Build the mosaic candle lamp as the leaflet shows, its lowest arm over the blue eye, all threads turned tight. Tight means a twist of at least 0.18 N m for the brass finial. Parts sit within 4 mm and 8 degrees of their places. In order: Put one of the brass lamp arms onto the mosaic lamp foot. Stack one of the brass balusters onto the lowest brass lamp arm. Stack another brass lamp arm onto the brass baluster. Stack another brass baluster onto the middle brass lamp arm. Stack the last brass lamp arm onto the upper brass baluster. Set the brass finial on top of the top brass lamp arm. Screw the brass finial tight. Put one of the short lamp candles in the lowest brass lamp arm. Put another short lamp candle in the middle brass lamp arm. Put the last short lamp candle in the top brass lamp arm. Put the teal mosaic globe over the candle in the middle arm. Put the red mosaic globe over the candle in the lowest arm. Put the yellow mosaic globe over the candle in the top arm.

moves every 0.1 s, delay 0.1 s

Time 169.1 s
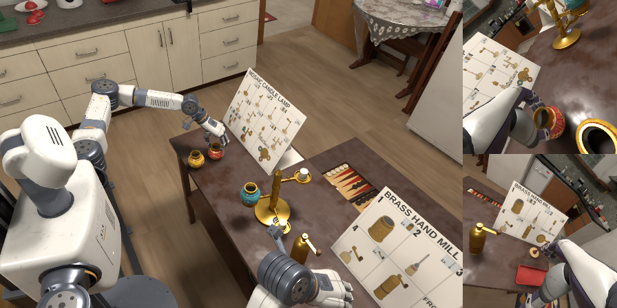C546 R547682317500600500598500521096t515488623i521606624m504606625r487607622l472604602e483683257 L483740496500600500404500526035t515479624i524429625m506429625r490460562l479461556e381676499

L509466479m500508498r500500497l501499498
L513462470t501481496i499510498m500509498l501499498
L516460464t501478495i498511497m500510497r500499497l500499498
Re500500499 L517460462t502476494i498513497m500511496l500500498e519491501
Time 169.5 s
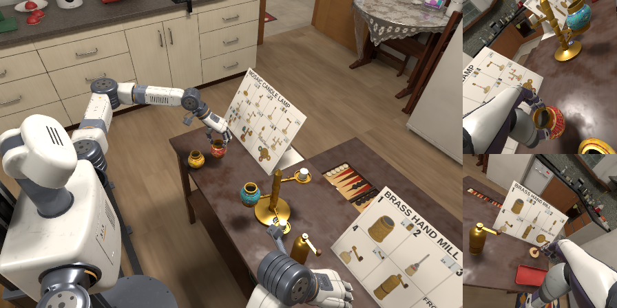C546 R547682317500600500598500521096t515488623i521606624m504606625r487607622l472604602e483683257 L487725485501600500404501526035t515479624i524429626m506429626r491459558l479459553e383674499

L517459461l500499498
L517459461r499499499
L517462460l500499499
L519463460
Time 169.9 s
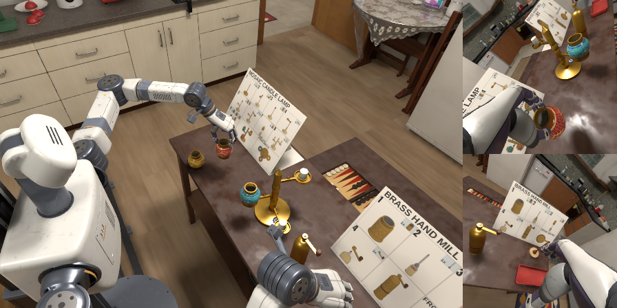C546 R547682317500600500598500521096t515488623i521606624m504606625r487607622l472604602e483683257 L494710470501600500404500526035t515479624i524429626m506429625r490458557l479458551e392670500

L519463458r500499499
L519465458
L520465456e538481492
L522468455e540478489
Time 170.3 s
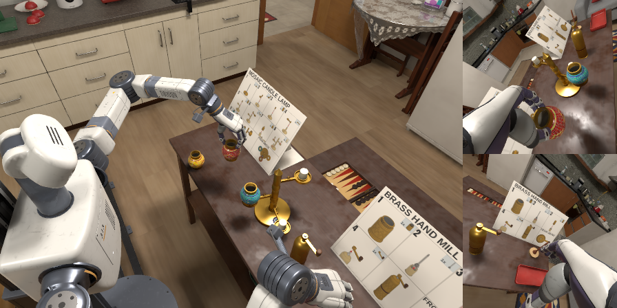C546 R547682317500600500598500521096t515488623i521606624m504606625r487607622l472604602e483683257 L502695453500600500404500526035t515479624i524429626m506429625r490458556l478458551e407665498

L523471455e541478486
L524476454e542480483
L525481451e544481479
L526488450e543483476
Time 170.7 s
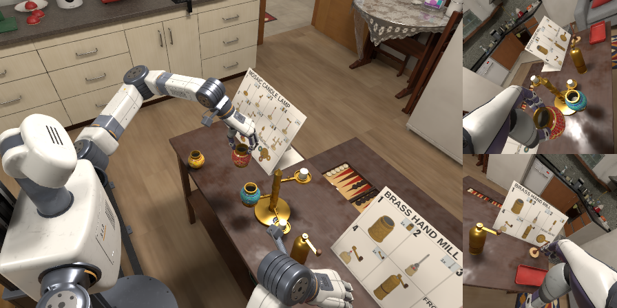C546 R547682317500600500598500521096t515488623i521606624m504606625r487607622l472604602e483682257 L511686435500600500404500526035t515479624i524429626m506429625r490458556l478458551e424656491

L528496449e544486473
L530505451e542491472
L531513454e541496470
L532521459e538501470
